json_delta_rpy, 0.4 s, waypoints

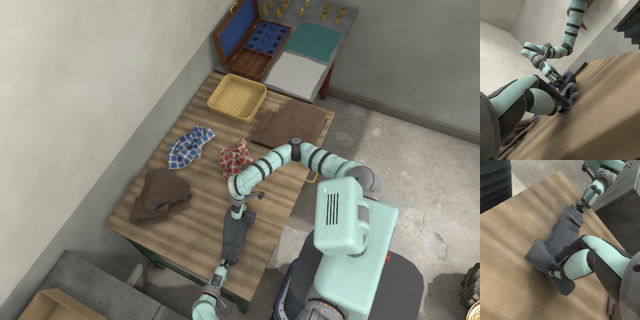R 462 -58 854, -2 -38 -92, 5 92 -38, 5, tips 13 27 105, 18 45 105, 1 44 105. L 431 141 811, 9 -66 -74, -10 74 -67, 0, tips 11 -44 102, 18 -39 104, 2 -40 104. Base. Camera 185 371 2148, 26 -43 -86, -89 -45 -5

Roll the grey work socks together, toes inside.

{"right": {"position": {"x": 0.6, "y": 15.6, "z": -1.0}, "rotation": {"roll": -13.9, "pitch": 0.6, "yaw": 1.3}, "grip": 0.00, "thumb": {"thumb_x": 4.0, "thumb_y": 37.9, "thumb_z": -19.0}, "index": {"index_x": -2.5, "index_y": -22.1, "index_z": -11.9}, "middle": {"middle_x": 2.9, "middle_y": -10.7, "middle_z": -5.1}}, "left": {"position": {"x": 0.0, "y": 0.1, "z": -1.7}, "rotation": {"roll": 0.1, "pitch": 0.0, "yaw": 0.0}, "thumb": {"thumb_x": 5.9, "thumb_y": -23.2, "thumb_z": -14.8}, "index": {"index_x": -2.1, "index_y": 17.8, "index_z": -10.2}, "middle": {"middle_x": 2.5, "middle_y": 8.3, "middle_z": -5.0}}, "base": {"forward": -0.1, "left": -0.1, "turn_left": 0.0}}
